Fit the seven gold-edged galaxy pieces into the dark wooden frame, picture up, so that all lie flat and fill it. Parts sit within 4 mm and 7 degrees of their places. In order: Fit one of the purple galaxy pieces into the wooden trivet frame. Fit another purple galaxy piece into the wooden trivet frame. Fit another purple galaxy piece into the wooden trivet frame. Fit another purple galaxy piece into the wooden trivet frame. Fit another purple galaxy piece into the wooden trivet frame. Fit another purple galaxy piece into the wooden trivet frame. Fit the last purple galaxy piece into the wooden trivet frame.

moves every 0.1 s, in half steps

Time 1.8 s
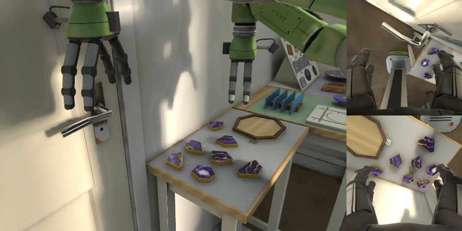C524 R547557418500600500474500403126t518426647i518574647m482574647r482426647e593522362 L466535360500600500525500597126t518574647i518426647m482426647r482574647e521488308

R502498496 L502498496
B496498500
B485492500
B472484500
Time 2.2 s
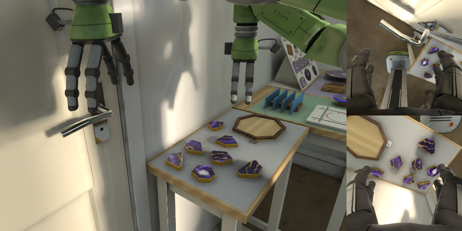C524 R550557419501600500475500403126t518426647i518574647m482574647r482426647e596522363 L468536361501600500525500597126t518574647i518426647m482426647r482574647e524488309

B461477500
B454474500
B453474500
R502500501 B458476500
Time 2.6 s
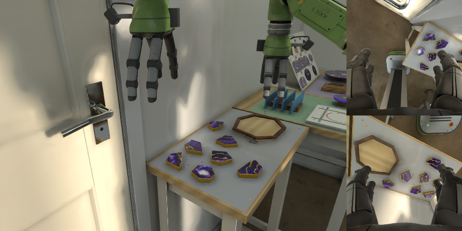C524 R575557425499600500474500403126t518426647i518574647m482574647r482426647e617522368 L494534367499600500526501597126t518574647i518426647m482426647r482574647e545488314

B468481500
B481489500
hold
hold
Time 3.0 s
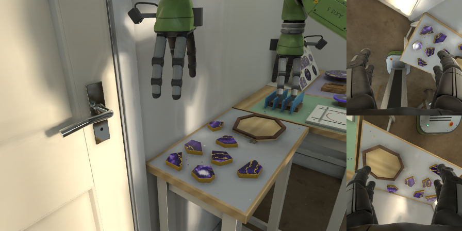C524 R581557427500600500474500403126t518426647i518574647m482574647r482426647e627522371 L501535369499600500525500597126t518574647i518426647m482426647r482574647e555488317

hold
hold
hold
hold
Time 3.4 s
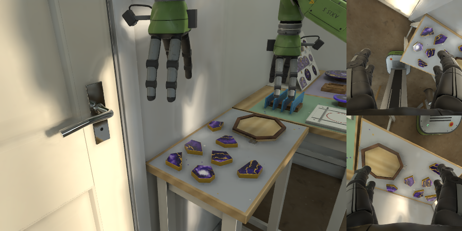C524 R580557427500600500474500403126t518426647i518574647m482574647r482426647e626522371 L499535369500600500525500597126t518574647i518426647m482426647r482574647e555488317

hold
hold
hold
hold
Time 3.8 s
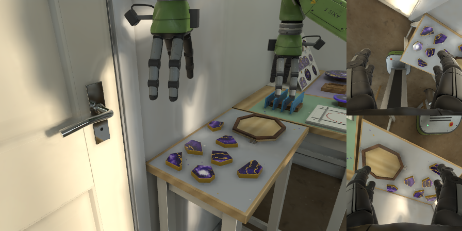C524 R580557427500600500474500403126t518426647i518574647m482574647r482426647e626522371 L500535369500600500525500597126t518574647i518426647m482426647r482574647e555488317

R497504492500496500500t500504500i500496500m500496500r500504500 L496498488500498500500
R494514484500488500500t500510500i500490500m500490500r500510500 L492496477502496501500
R483530469502476501500t500512500i500489500m500489500r500511500 L479498457502490501500
R470548453502464501500t500510500i500489500m500489500r500511500 L462498434500486500500
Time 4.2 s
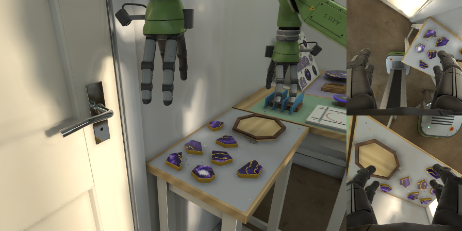C524 R577562423500600500488500401109t518437647i518563647m482563647r482437647e627525370 L496535363499600500520500598126t518574647i518426647m482426647r482574647e554489314

R458562439500454500500t500507500i500489500m500489500r500511500e507534479 L449500414501482498500
R451572432500446500500t500505500i500489500m500489500r500511500 L443500404501478498500
R449578426500444500500t500505500i500489500m500489500r500511500 L449500409500480500500
R450576429499444502500t500506500i500489500m500489500r500511500 L460498425497484501500
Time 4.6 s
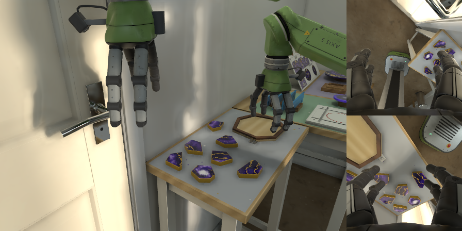C524 R566579408501600501528500404089t518445647i518550647m482550647r482450647e628533366 L484535343500600501506499600126t518574647i518426647m482426647r482574647e549490304

R451576430499442502500t500507500i500489500m500489500r500511500 L476498449497488501500
R452574432499444502500t500508500i500489500m500489500r500511500 L488498471
R456568438498450504500t500509500i500496500m500496500r500504500 L496498488500498500500
R463556448498458504500t500509500i500495500m500495500r500505500
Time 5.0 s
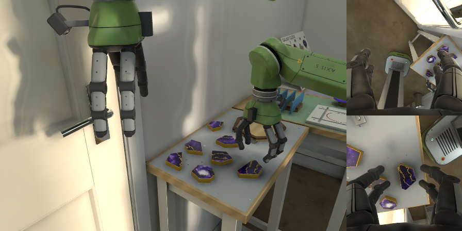C524 R556595394501600500563500422069t518455647i518540647m482540647r482460647e627540365 L481535338500600500501500600126t518574647i518426647m482426647r482574647e547490301

R476538464499472502500t500509500
R487520479499484502500t500500499i500494499m500494499r500506499
R496508490t500508499i500483497m500483497r500517497
Rt500501500i500499500m500499500r500501500
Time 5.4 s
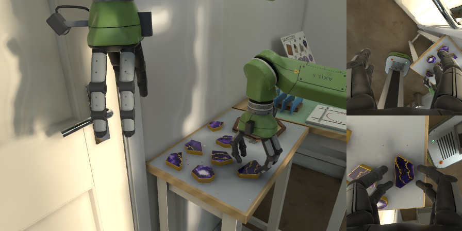C524 R553599390501600500571500429050t518462646i518529646m482529646r482471646e626542365 L481535338500600500501500600126t518574647i518426647m482426647r482574647e547490301

Rt500510499i500492499m500492499r500508499
Rt500500501i500508501m500508501r500492501 L503498497
Rt500499500
hold
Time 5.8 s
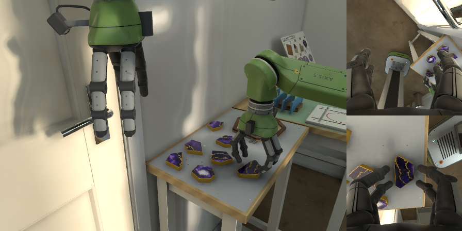C524 R553599390500600500571500429054t518464647i518534646m482534646r482466646e626542365 L481535338500600500501500600126t518574647i518426647m482426647r482574647e547490301

Rt500499500
R503496499 L503498497
hold
L505498498
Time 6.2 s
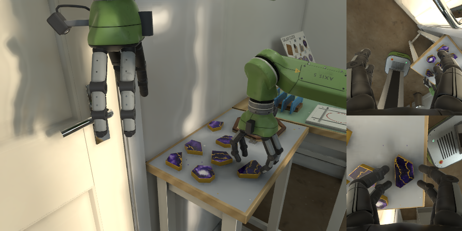C524 R553599390500600500571500429056t518464647i518536646m482536646r482464646e626542365 L481535338500600500501500600126t518574647i518426647m482426647r482574647e547490301

hold
hold
hold
R503504499500498500500
R503510499
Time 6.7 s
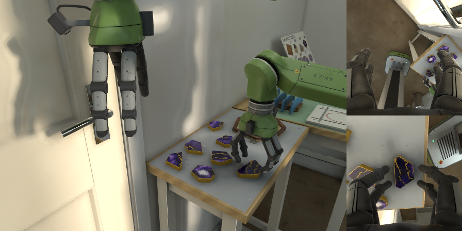C524 R553599390500600500571500430056t518464647i518536646m482536646r482464646e626542365 L481535338500600500501500600126t518574647i518426647m482426647r482574647e547490301

R503514499
R503518499
R503516499
R501512498
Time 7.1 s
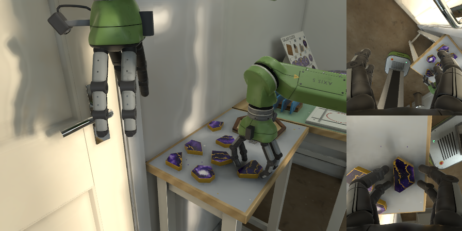C524 R554603390500600500571500430056t518464647i518536646m482536646r482464646e626543365 L481535338500600500501500600126t518574647i518426647m482426647r482574647e547490301

hold
R503500499
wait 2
Rt500503500i500497500m500497500r500503500
Rt500505500i500495500m500495500r500505500
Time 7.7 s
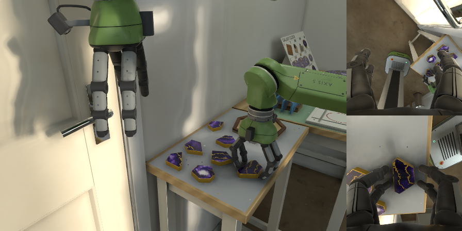C524 R554604390500600500571500430055t518464647i518536647m482536647r482464646e627543365 L481535338500600500501500600126t518574647i518426647m482426647r482574647e547490301

Rt500505500
Rt500505500i500495500m500495500r500505500
Rt500505500i500495500m500495500r500505500
Rt500505500i500495500m500499500r500501500
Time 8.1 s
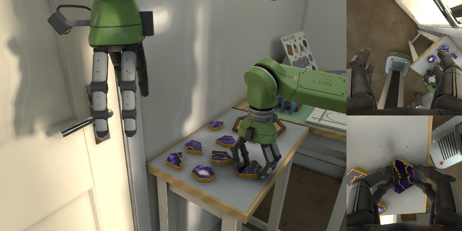C524 R554604390500600500571500430043t518471647i518530647m482531647r482469647e627543365 L481535338500600500501500600126t518574647i518426647m482426647r482574647e547490301

Rt500506500i500495500r500499500
Rt500500499i500495500r500499500
Rt500503499i500497499m500496499r500504499
Rt500504499i500495499m500493499r500507499
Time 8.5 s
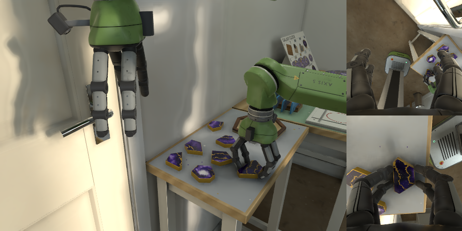C524 R554603390500600500571500430039t518472647i518527647m482531647r482468647e627543365 L481535338500600500501500600126t518574647i518426647m482426647r482574647e547490301

Ri500496499m500494499
R501496498t500505499r500505499
R501490498
R503480499i500495499
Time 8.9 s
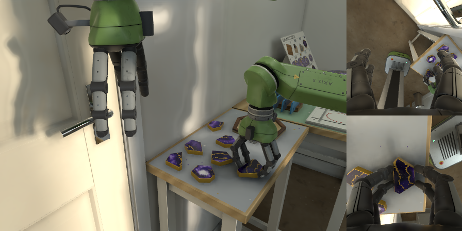C524 R554602390500600500571500430038t518473647i518527647m482531647r482470647e626543365 L481535338500600500501500600126t518574647i518426647m482426647r482574647e547490301

R503472499502502501500
R506468507502508501500
R510468517500516500500
R522478535498534499500
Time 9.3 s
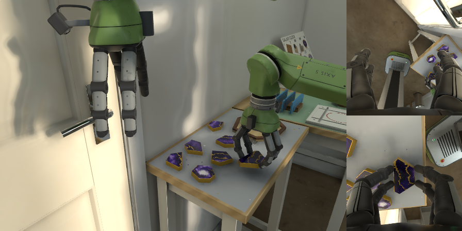C524 R555596393500600500564500423038t518473647i518527647m482531647r482470646e627542365 L481535338500600500501500600126t518574647i518426647m482426647r482574647e547490301

R533486555500554500500
R543492572500572500500
R551496584500582500500
R553498590501586498500
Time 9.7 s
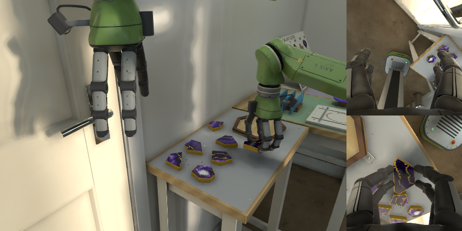C524 R565595410499600499514500401038t518473647i518527647m482531647r482470646e628542366 L481535338500600500501500600126t518574647i518426647m482426647r482574647e547490301

R553498592501588498500
R553500590503588499500
R552500589503586499500
R552500589503586499500
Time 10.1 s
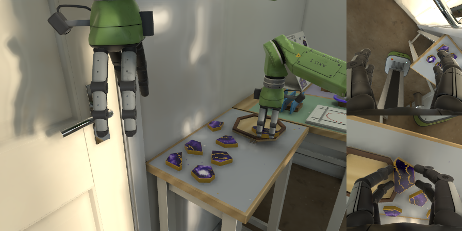C524 R576595430500600500449500414038t518473647i518527647m482531647r482470646e626544371 L481535338500600500501500600126t518574647i518426647m482426647r482574647e547490301

R553502592501588498500
R553504590501588498500
R552504587503584499500
R547504578503576499500
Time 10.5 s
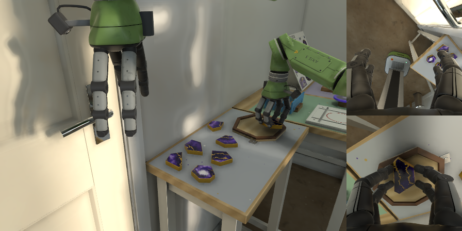C524 R587596450500600500407500462038t518473647i518527647m482531647r482470646e624544381 L481535338500600500501500600126t518574647i518426647m482426647r482574647e547490301

R538502564502564501500
R525500543502542501500
R514498523503524499500
R508498508
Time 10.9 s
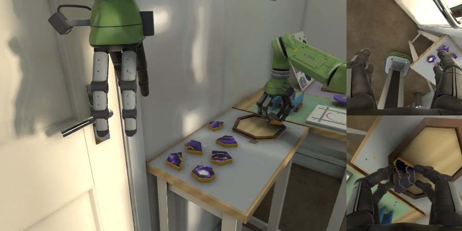C524 R592597459500600500400500490038t518473647i518527647m482531647r482470646e623544388 L481535338500600500501500600126t518574647i518426647m482426647r482574647e547490301

hold
hold
hold
hold
hold
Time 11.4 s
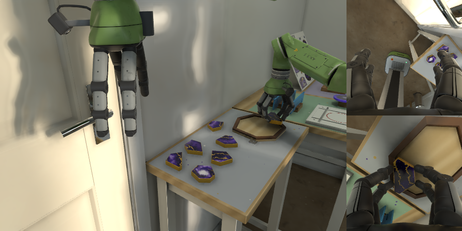C524 R592597459500600500401500490038t518473647i518527647m482531647r482470646e623544388 L481535338500600500501500600126t518574647i518426647m482426647r482574647e547490301

R500498496
R498500495500498500500
R498506495
R499510497
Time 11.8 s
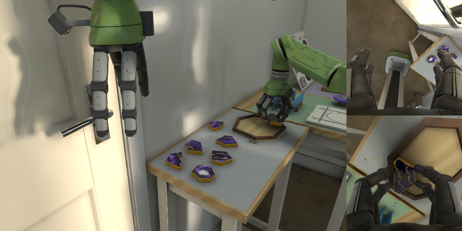C524 R592598458500600500401500489038t518473647i518527647m482531647r482470646e623544388 L481535338500600500501500600126t518574647i518426647m482426647r482574647e547490301

R501510498
R503508499
R503506497
R505502498
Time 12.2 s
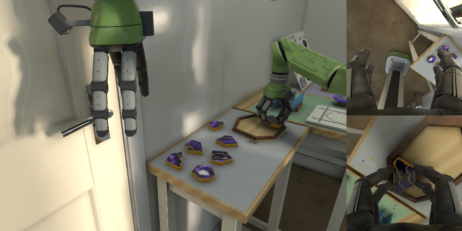C524 R592600458500600500401500489038t518473647i518527647m482531647r482470646e623545388 L481535338500600500501500600126t518574647i518426647m482426647r482574647e547490301

R505500498
hold
hold
L502498496
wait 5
R502496496
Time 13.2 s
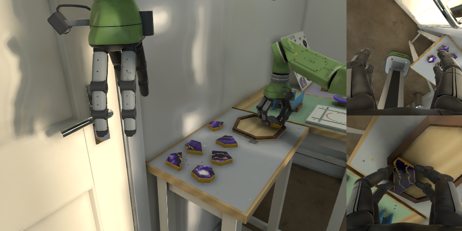C524 R592601458500600500401500489038t518473647i518527647m482531647r482470646e623545387 L481535338500600500501500600126t518574647i518426647m482426647r482574647e547490301

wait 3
Rt500502500i500497500m500497500r500502500
Rt500501500i500499500m500499500r500501500
Rt500499500i500501500m500501500r500499500
Rt500498500i500502500m500502500r500498500
R501494498t500497500i500502500m500502500r500497500
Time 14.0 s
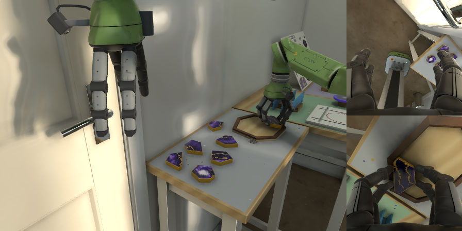C524 R592600458500600500401500489041t518471647i518528647m482532647r482468647e623545387 L481535338500600500501500600126t518574647i518426647m482426647r482574647e547490301

R501492498t500497500i500503500m500503500r500497500
R503486497t500491500i500509500m500508500r500492500
R501480498500498500500t500491500i500510500m500508500
R492476499500494500500m500504500r500495500
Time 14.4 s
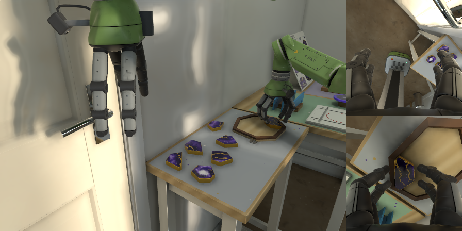C524 R592598458500600500401500488056t518463647i518535647m482539647r482462647e623544388 L481535338500600500501500600126t518574647i518426647m482426647r482574647e547490301

R481478499500488500500
R460484498501476503500
R437488500501464503500
R419494501502452501500
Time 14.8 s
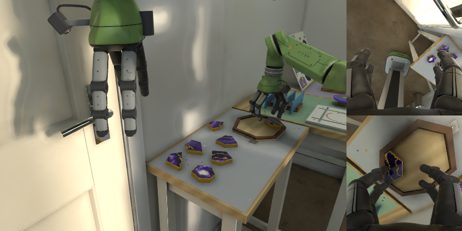C524 R584595458499600500404499471062t518461647i518539647m482540647r482460647e620542390 L481535338500600500501500600126t518574647i518426647m482426647r482574647e547490301

R406500502504444502500
R400504501504442502500
R400506501503442503500
R402508500503442503500
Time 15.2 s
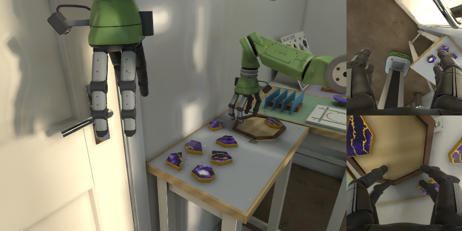C524 R562596459499600502425500433062t518461647i518539647m482540647r482460647e609538396 L481535338500600500501500600126t518574647i518426647m482426647r482574647e547490301

R404510501505442504500
R413510500505448504500
R428508500504458502500
R452504500504472502500
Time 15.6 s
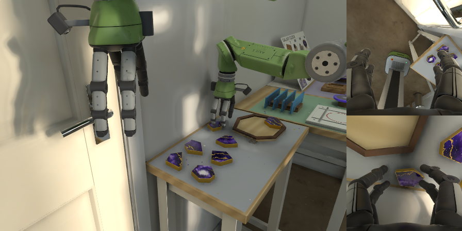C524 R543599460497600503456501410062t518461647i518539647m482540647r482460647e597532401 L481535338500600500501500600126t518574647i518426647m482426647r482574647e547490301

R475502498503484503500
R491500496501492503500
hold
hold
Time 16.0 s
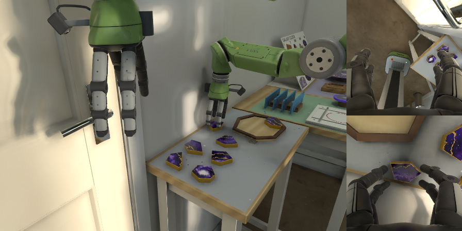C524 R539599460496600503463502407062t518461647i518539647m482540647r482460647e595531402 L481535338500600500501500600126t518574647i518426647m482426647r482574647e547490301

hold
R499502502
R499508502
R499512502
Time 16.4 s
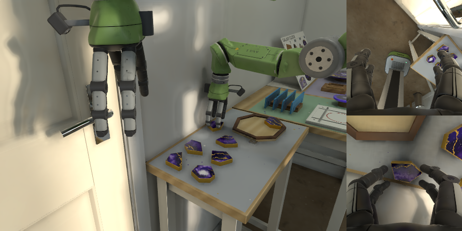C524 R538600460496600503463502407062t518461647i518539647m482540647r482460647e595531403 L481535338500600500501500600126t518574647i518426647m482426647r482574647e547490301

R502516501
R503514499
R502510496
hold
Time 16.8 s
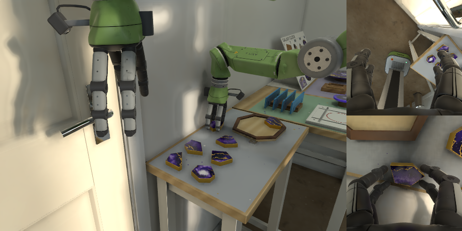C524 R538604461496600503463502407062t518461647i518539647m482540647r482460647e594531403 L481535338500600500501500600126t518574647i518426647m482426647r482574647e547490301

hold
hold
Rt500505500i500495500m500495500r500505500
hold
Rt500505500i500495500m500495500r500505500
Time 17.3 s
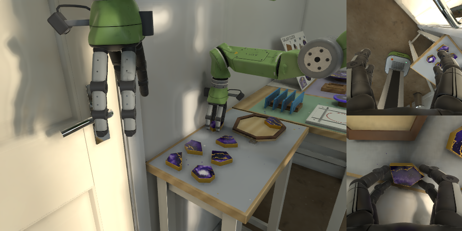C524 R538604461496600503463502407056t518464647i518536647m482537647r482463647e594531403 L481535338500600500501500600126t518574647i518426647m482426647r482574647e547490301

Rt500506500i500495500m500495500r500505500
Rt500506500i500494500m500495500r500505500
Rt500501500m500499500r500505500
Ri500500499r500505500
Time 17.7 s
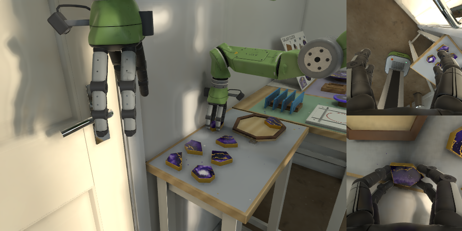C524 R538604461496600503463502407050t518467647i518533647m482534647r482469647e595531403 L481535338500600500501500600126t518574647i518426647m482426647r482574647e547490301

Rt500500499r500505499
Rt500506499i500494499m500494499
Rt500506499i500492499m500493499r500505499
R503496499
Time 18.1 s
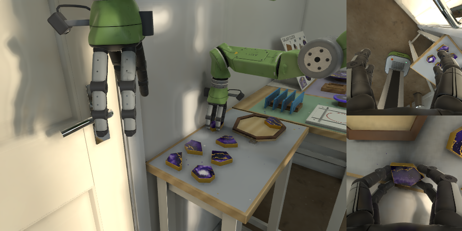C524 R538604461496600503463502407049t518468647i518533647m482533647r482470647e595531403 L481535338500600500501500600126t518574647i518426647m482426647r482574647e547490301

R503492499r500505499
R501482498
R502474496
R503468497
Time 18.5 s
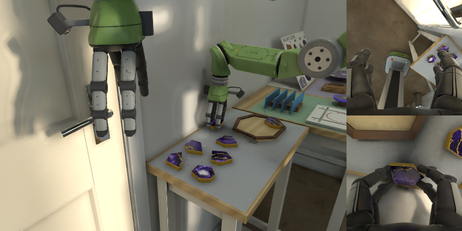C524 R538601461496600503463502407049t518468647i518533647m482533647r482470647e595531403 L481535338500600500501500600126t518574647i518426647m482426647r482574647e547490301

R506468496
R512470498500496500500
R519480501501490498500
R525490502501474498500
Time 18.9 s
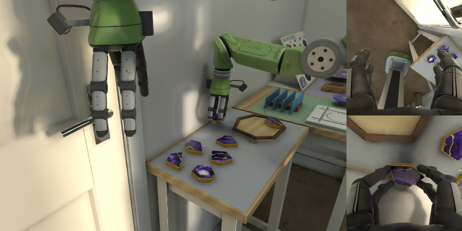C524 R541595461496600504467502406049t518468647i518533647m482533647r482470647e596531402 L481535338500600500501500600126t518574647i518426647m482426647r482574647e547490301

R530494502501452498500
R532496501502432496500
R534498501502416494500
R534498501502410496500
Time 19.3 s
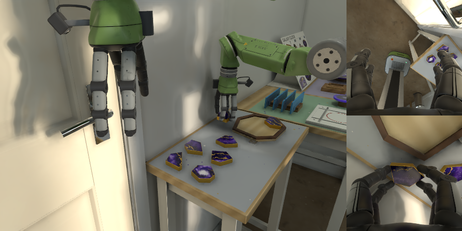C524 R547595462497600503515503401049t518468647i518533647m482533647r482470647e600532401 L481535338500600500501500600126t518574647i518426647m482426647r482574647e547490301

R532498501502408496500
R532496501502406496500
R534498501502406496500
R534498501502406496500
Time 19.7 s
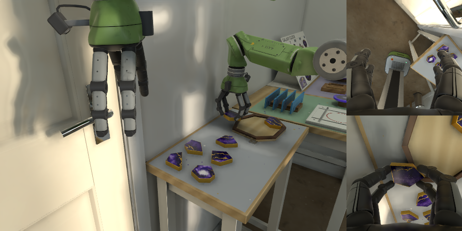C524 R554595463497600502576503435049t518468647i518533647m482533647r482470647e604532400 L481535338500600500501500600126t518574647i518426647m482426647r482574647e547490301

R534498501502406496500
R532498502502406496500
R532498501499408497500
R534500501499408497500
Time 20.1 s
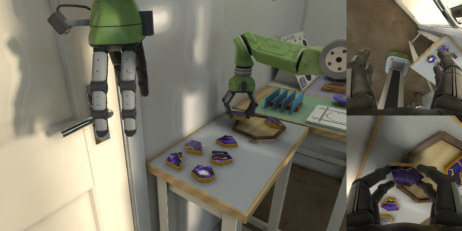C524 R561595463499600501600501500049t518468647i518533647m482533647r482470647e607531400 L481535338500600500501500600126t518574647i518426647m482426647r482574647e547490301

R532502501501406498500
R530504500501406498500
R528502501501406498500
R522504500499412497500
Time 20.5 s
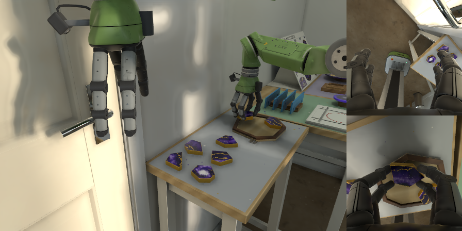C524 R568596464499600501576500565049t518468647i518533647m482533647r482470647e610530399 L481535338500600500501500600126t518574647i518426647m482426647r482574647e547490301

R513504499499424497500
R507502499500442500500
R503500499500464500500
R501498498500482500500
